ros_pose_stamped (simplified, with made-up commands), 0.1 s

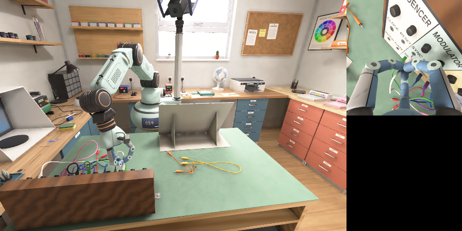R 636 -110 946, 7 25 -97, 30 -93 -22, 1, tips 0 -9 133, 5 3 131, -9 6 134. Base. Camera 1140 12 1339, -92 13 -38, 13 99 1
pose: {position: {x: 0.6362, y: -0.1096, z: 0.9460}, orientation: {x: -0.981, y: -0.144, z: -0.055, w: 0.119}}
gripper: {position: 0.0013}
thumb: {thumb_x: 0.0000, thumb_y: -0.0091, thumb_z: 0.1335}
index: {index_x: 0.0052, index_y: 0.0034, index_z: 0.1306}
middle: {middle_x: -0.0087, middle_y: 0.0063, middle_z: 0.1336}
base: {forward: 0.0000, left: 0.0000, turn_left: 0.000}

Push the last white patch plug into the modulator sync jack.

pose: {position: {x: 0.6351, y: -0.1100, z: 0.9395}, orientation: {x: -0.981, y: -0.144, z: -0.055, w: 0.119}}
gripper: {position: 0.0000}
thumb: {thumb_x: 0.0000, thumb_y: -0.0040, thumb_z: 0.1303}
index: {index_x: 0.0036, index_y: 0.0019, index_z: 0.1293}
middle: {middle_x: -0.0022, middle_y: 0.0010, middle_z: 0.1284}
